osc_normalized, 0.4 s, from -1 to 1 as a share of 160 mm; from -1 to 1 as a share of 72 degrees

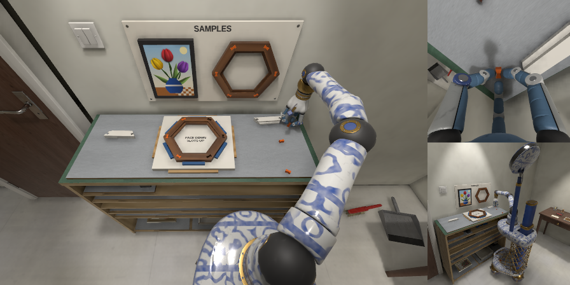R 638 -216 35, -1 0 -100, 94 33 0, 19, tips 0 -17 146, 15 9 146, -15 9 146. Base. Head 0 52. Camera 16 151 662, 62 0 -78, 0 -100 0

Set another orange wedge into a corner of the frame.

[0.004, -0.002, -0.025, 0.000, 0.000, 0.000, 0.75, 0.000, 0.014, 0.000, -0.007, -0.003, 0.000, 0.006, -0.003, 0.000, 0.000, 0.000, 0.000, 0.000, 0.000]
